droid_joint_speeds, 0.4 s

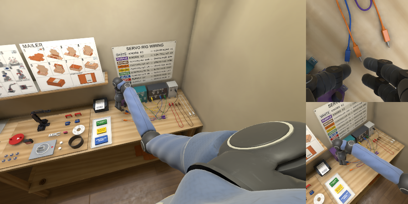R joints 34 0 10 67 -29 -102 -93, 930 -277 81, 1 0 -100, -39 92 0, 19, tips 0 -21 177, 15 20 178, -15 20 178. Torso joints 926. Base. Head -34 45. Camera 126 -50 944, 59 -39 -71, -55 -83 0

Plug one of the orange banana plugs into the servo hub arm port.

[0.00, -0.01, 0.03, -0.03, -0.26, 0.03, -0.31, 0.88, 0.000, 0.000, 0.000, 0.000, 0.000, 0.000, 0.000, 0.000, 0.000, 0.000, 0.000, 0.000, 0.000, 0.00, 0.00]
